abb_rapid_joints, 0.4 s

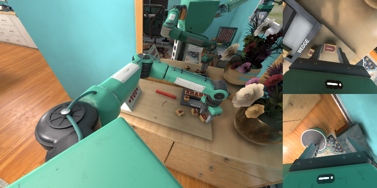R joints 22 114 -6 125 119 -91 29, 374 -439 347, 0 0 -100, 1 -100 0, 110. L joints 82 31 -96 89 80 -75 30, 652 135 51, 8 -6 -100, -50 -87 1, 54. Torso joints 550. Base. Head 50 44. Camera 120 75 615, 45 55 -70, 77 -64 0
T_ROB_R: MoveAbsJ [22.2,113.6,-5.6,124.9,118.5,-90.8,29.2], vmax, fine, tool0;
T_ROB_R: g_MoveTo 110.0;
T_ROB_L: MoveAbsJ [82.4,31.2,-95.9,89.4,80.4,-75.1,29.8], vmax, fine, tool0;
T_ROB_L: g_MoveTo 53.7;
Set_torso [550.3];
Set_base [0.0,0.0,0.0];
Set_head [50.2,43.7];

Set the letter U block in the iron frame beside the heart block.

T_ROB_R: MoveAbsJ [22.4,113.6,-5.7,124.9,118.5,-90.8,29.2], vmax, fine, tool0;
T_ROB_L: MoveAbsJ [82.3,31.1,-95.9,89.2,80.4,-75.0,29.7], vmax, fine, tool0;
T_ROB_L: g_MoveTo 32.7;
Set_base [-0.2,-0.1,0.0];
